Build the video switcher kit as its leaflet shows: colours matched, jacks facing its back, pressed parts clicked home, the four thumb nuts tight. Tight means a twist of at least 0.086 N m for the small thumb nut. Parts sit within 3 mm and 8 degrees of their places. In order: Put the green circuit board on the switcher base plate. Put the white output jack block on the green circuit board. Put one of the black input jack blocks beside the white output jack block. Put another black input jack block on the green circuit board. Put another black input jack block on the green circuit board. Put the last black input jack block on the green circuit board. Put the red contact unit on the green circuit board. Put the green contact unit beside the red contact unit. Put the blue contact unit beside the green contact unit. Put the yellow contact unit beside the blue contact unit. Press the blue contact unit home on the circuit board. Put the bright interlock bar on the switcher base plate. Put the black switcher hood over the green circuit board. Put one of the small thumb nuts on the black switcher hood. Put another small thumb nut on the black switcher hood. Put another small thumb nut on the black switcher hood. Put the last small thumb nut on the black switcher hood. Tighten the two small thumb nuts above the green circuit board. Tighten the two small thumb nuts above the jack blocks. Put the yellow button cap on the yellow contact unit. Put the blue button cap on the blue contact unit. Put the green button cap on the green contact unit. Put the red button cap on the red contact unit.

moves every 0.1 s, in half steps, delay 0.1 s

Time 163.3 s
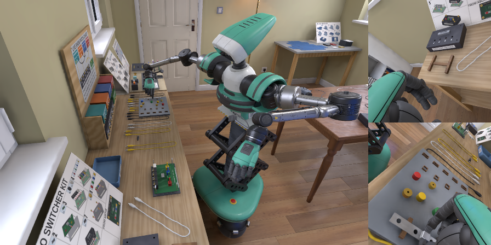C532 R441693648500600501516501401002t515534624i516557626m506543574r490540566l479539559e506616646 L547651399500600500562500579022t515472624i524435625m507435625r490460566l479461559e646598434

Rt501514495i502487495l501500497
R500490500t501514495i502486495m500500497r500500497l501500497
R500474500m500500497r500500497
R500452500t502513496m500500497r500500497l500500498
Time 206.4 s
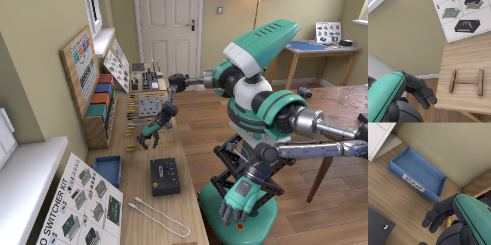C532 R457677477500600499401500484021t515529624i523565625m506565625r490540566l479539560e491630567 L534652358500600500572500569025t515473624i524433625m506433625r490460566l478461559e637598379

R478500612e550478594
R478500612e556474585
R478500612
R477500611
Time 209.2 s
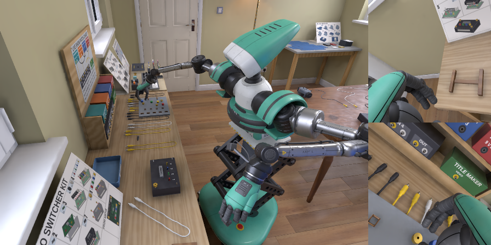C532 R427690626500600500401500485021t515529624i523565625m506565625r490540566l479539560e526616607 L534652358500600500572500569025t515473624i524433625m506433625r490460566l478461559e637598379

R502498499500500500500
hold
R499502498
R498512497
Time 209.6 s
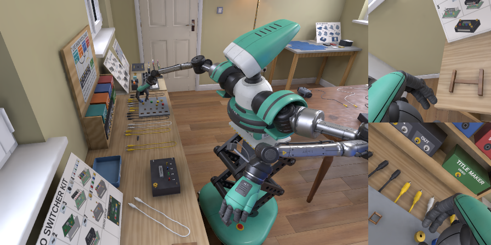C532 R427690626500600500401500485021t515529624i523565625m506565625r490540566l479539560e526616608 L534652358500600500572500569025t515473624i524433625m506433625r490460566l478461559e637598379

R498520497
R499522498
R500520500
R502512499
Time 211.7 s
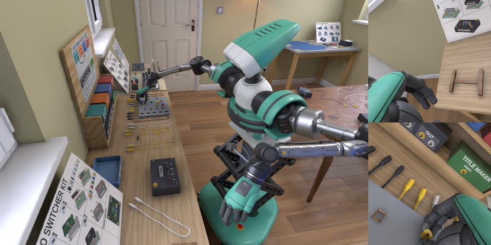C532 R426693625500600500401500484008t515535625i524558625m506558626r490540561l479540555e525617607 L534652358500600500572500569025t515473624i524433625m506433625r490460566l478461559e637598379

R500464500r500500497l500500498
R500476500
Rr500501497l500500498
hold
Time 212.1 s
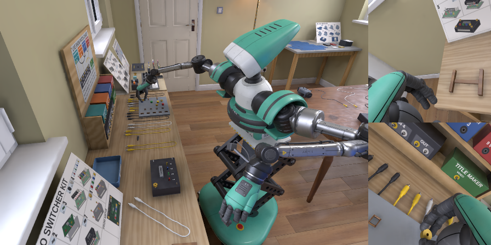C532 R427687625500600500401500484008t515535625i524558625m506558626r491540558l479540553e527616608 L534652358500600500572500569025t515473624i524433625m506433625r490460566l478461559e637598379

hold
R500474500r499501499l500501499
R503448493
R506438467
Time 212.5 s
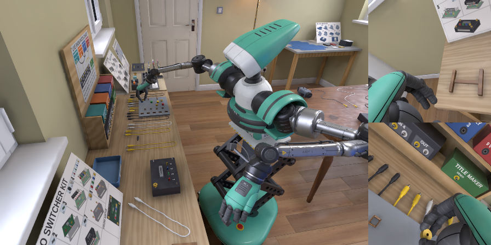C532 R426684625500600500401500484008t515535625i524558625m506558626r490541557l479541552e528615609 L534652358500600500572500569025t515473624i524433625m506433625r490460566l478461559e637598379

R512446436r500502499l500501499
R518466410t501518494
R520488396t501520492i497490496m500490495e531492513
R520500389t502523491i497489496m500489494
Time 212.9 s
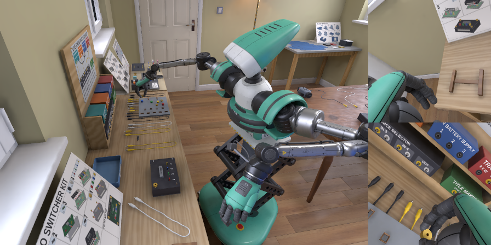C532 R429675614500600500401500484008t515535625i524558625m506558626r490543556l478542551e534611611 L534652358500600500572500569025t515473624i524433625m506433625r490460566l478461559e637598379

R519500390t502524491m499488494
R521500390i498488496
R521498390
R523500389
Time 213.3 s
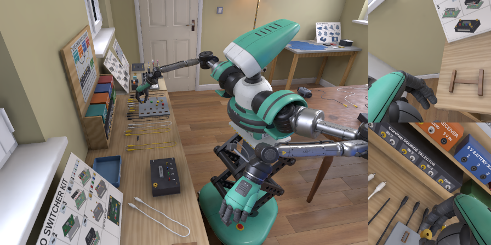C532 R433675587500600500401500484007t515536624i524558626m506558625r490543556l478542551e538610612 L534652358500600500572500569025t515473624i524433625m506433625r490460566l478461559e637598379

R523500389
R521500390
R521500390
R524500391
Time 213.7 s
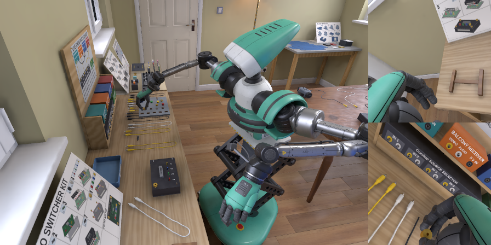C532 R438675564500600500401500484007t515536624i524558626m505558625r490543556l478542551e533611611 L534652358500600500572500569025t515473624i524433625m506433625r490460566l478461559e637598379

R527498391499500498500
R527500391
R527500391
R530500392
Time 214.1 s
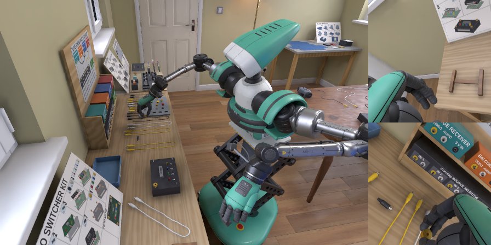C532 R443675544500600500401500484007t515536624i524558626m505558625r490543556l478542551e527614608 L534652358500600500572500569025t515473624i524433625m506433625r490460566l478461559e637598379

R531500394
R534498394e440520459
R534498394
R535498396t501522491i497487495
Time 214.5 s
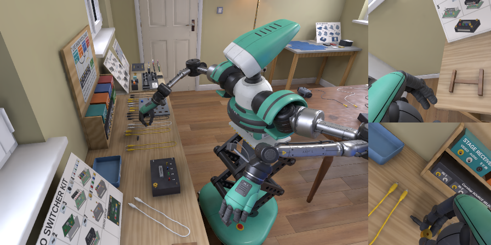C532 R450675519500600500401500484007t515536624i524558626m505558625r490543556l478542551e511620598 L534652358500600500572500569025t515473624i524433625m506433625r490460566l478461559e637598379

R539502395
R539500395
R539498395
R540498397
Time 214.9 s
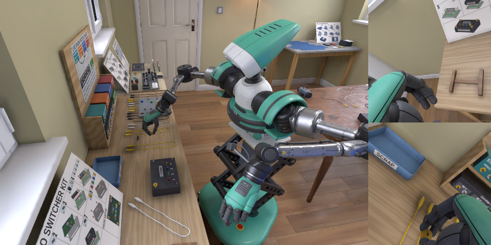C532 R458675496500600500401500484007t515536624i524557626m505558625r490543556l478542551e498627582 L534652358500600500572500569025t515473624i524433625m506433625r490460566l478461559e637598379

R543500397e454518408
R544500399t501516494i497491496m500491496e460514404
R544498399498500501500t502518494i497490496m500490496e468514398
R546500398t501516494i498491496m500491496e476516395
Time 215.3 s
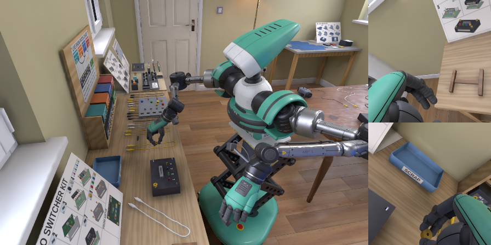C532 R466675477500600500401500484007t515535624i524557625m505558625r490543556l478542551e491629567 L534652358500600500572500569025t515473624i524433625m506433625r490460566l478461559e637598379

R546500398t502519493i498490496e484512392
R547500399t502517494i498491497e491510392
R547498399t502520493e498506392
R547498399t502518494e507504391
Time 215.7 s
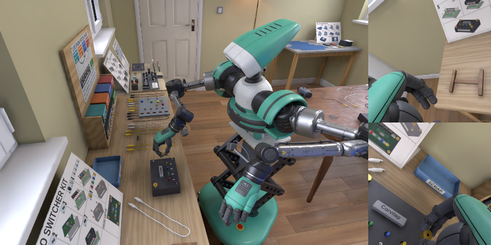C532 R477675453500600500401500484008t515535625i524557625m506558626r490543556l478542551e488632538 L534652358500600500572500569025t515473624i524433625m506433625r490460566l478461559e637598379

R544500399t502520493i498489496m500490496e517502394
R544502402t502518494i498490496m500491496e524500398
R541504411t502520492i498489495m500490495e527500409
R528516439t502522491i498488495m500489494
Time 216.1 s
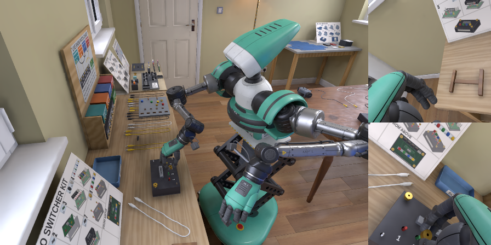C532 R486676431500600500401500484008t515535625i524557625m506558626r490543556l478542551e492633517 L534652358500600500572500569025t515473624i524433625m506433625r490460566l478461559e637598379

R514528468t502524491m500488494
R505522489
Rt502517495i497492497m499492497
Rt502517494
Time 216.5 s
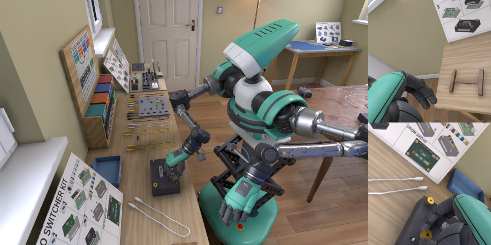C532 R489680425500600500401500484007t515535625i525557625m507558625r490543556l478542551e494634513 L534652358500600500572500569025t515473624i524433625m506433625r490460566l478461559e637598379

hold
R502502499m500491496
R509510492
R515516487501500497500
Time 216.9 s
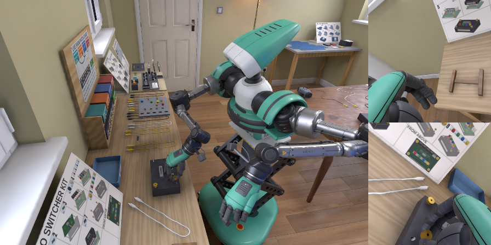C532 R489680425500600500401500484008t515535625i523558625m506558626r490543556l478542551e495635512 L534652358500600500572500569025t515473624i524433625m506433625r490460566l478461559e637598379

R510514490
R502510499
R497508502
R497506502
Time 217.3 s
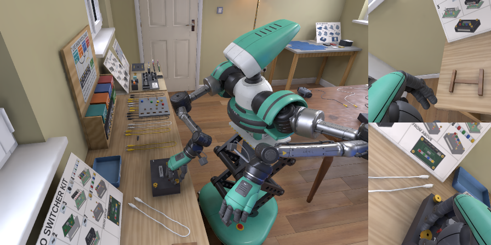C532 R491683423501600500401501484008t515535625i523558625m506558626r490543556l478542551e496636511 L534652358500600500572500569025t515473624i524433625m506433625r490460566l478461559e637598379

R498508501
R500510500
hold
R501502502
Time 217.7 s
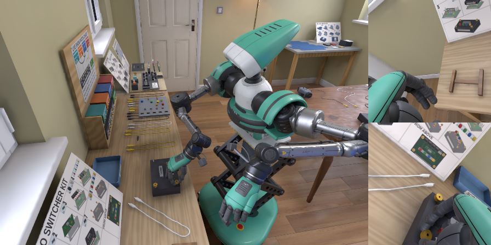C532 R491685423501600500401501484008t515535625i523558625m506558626r490543556l478542551e496637511 L534652358500600500572500569025t515473624i524433625m506433625r490460566l478461559e637598379

Rm500492496
Rt501518494i498490497m500491496
Rt501515495i499492497m500493497
Rt500505499i500497499m499497499
Rt500499500i500501500m499500500
Rt500499500m500501500
Rt500498500i499502500m500502500
Rt500498500i499502500m500503500
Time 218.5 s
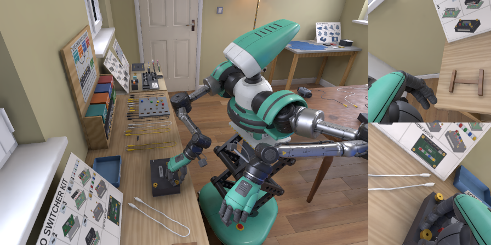C532 R491685423501600500401501484012t516533625i524560626m506560626r490543556l478542551e496637511 L534652358500600500572500569025t515473624i524433625m506433625r490460566l478461559e637598379

Rt500495500i499506500m500507500r500499501l500499501
Ri500506499r500499502l501497503
Rm500503499r500498506l500499504
Rt500499500i501501500r500499504l500499503
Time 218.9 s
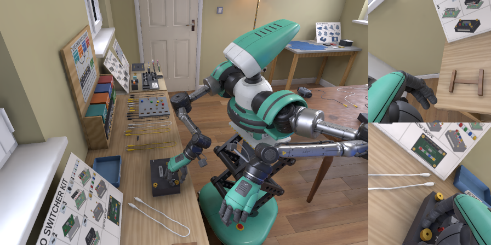C532 R491685423501600500401501484023t515528625i523566625m506566626r490542558l478540553e496637511 L534652358500600500572500569025t515473624i524433625m506433625r490460566l478461559e637598379

Rr500499507l500500506
Ri500498500r500499505l501499504
R500496500i500499500l501500504
R498474504r500500502
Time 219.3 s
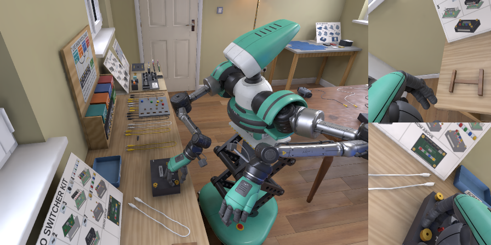C532 R491685423501600500401501484022t515528625i524565625m506565625r490540565l479539558e496637511 L534652358500600500572500569025t515473624i524433625m506433625r490460566l478461559e637598379

R494454512l500500501
R481458542e477480540
R465476575e469486575
R455490597e469494596
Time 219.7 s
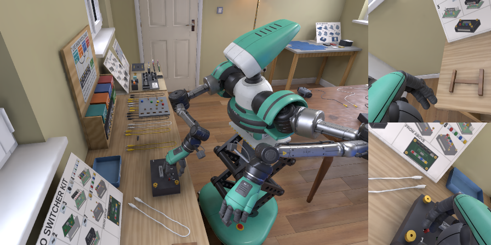C532 R487677432501600500401501484022t515528625i524565625m506565625r490541566l479539559e492634520 L534652357500600500572500569025t515473624i524433625m506433625r490460566l478461559e637598379

R454498602e475498605
R454500602
R453500601
R453500601
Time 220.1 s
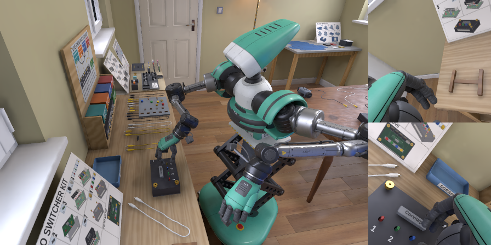C532 R477677453501600499401501484022t515528625i524565625m506565625r490541566l479539559e488633542 L534652358500600500572500569025t515473624i524433625m506433625r490460566l478461559e637598379

R453500601e508486606
R453500601e515482606
R454500602e523482603
R457502603e532482602
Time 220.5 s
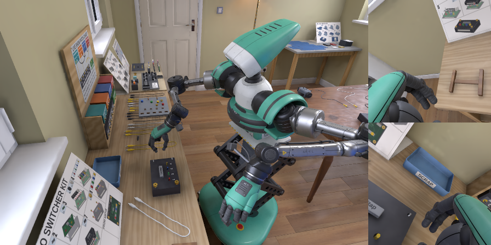C532 R468677472501600500401501484022t515528625i524565625m506565625r490541566l479539559e490631559 L534652358500600500572500569025t515473624i524433625m506433625r490460566l478461559e637598379

R460500603e539480599
R462498604501500502500e548478594
R465500604e554476592
R466500606e558472584
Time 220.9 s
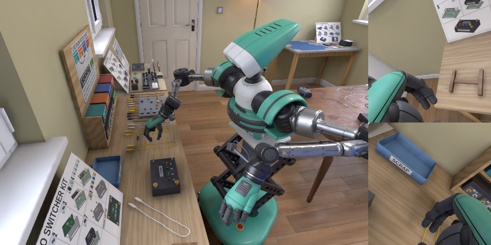C532 R459677497500600500401500484022t515528625i524565625m506565625r490541566l479539559e501626585 L534652358500600500572500569025t515473624i524433625m506433625r490460566l478461559e637598379

R470502608
R475498608
R477500608
R480500611
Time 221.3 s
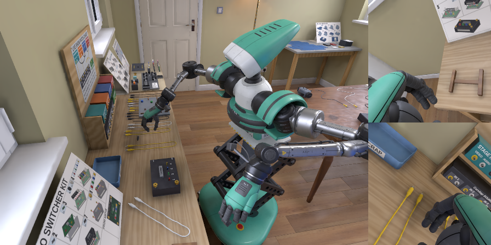C532 R453678520501600500401501484022t515528625i524565625m506565625r490541566l479539559e515620601 L534652358500600500572500569025t515473624i524433625m506433625r490460566l478461559e637598379

R482500612
R487500611
R490500609
R494500611
